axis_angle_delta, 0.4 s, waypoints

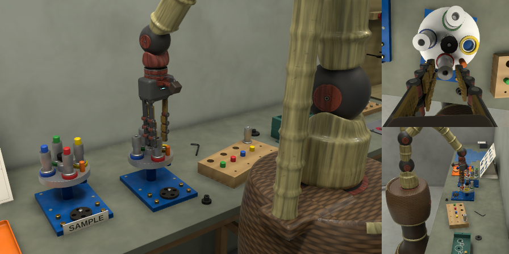R 480 165 175, 0 0 -100, 20 -98 0, 36. Base. Camera -416 675 618, 76 -53 -37, -57 -82 1

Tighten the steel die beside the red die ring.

position: 0.0 0.0 0.0; rotation: 0.00 0.00 1.00 48.8
base: 0.0 0.0 0.0
